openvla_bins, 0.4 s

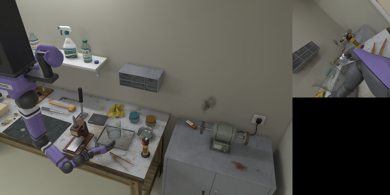R -296 299 1616, 19 -60 78, 98 12 -15, 93, tips 15 -23 116, 21 117 111, 4 118 115, -13 118 112, -29 114 89. Base. Camera 1347, 0 -79 -61

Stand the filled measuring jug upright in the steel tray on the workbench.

done
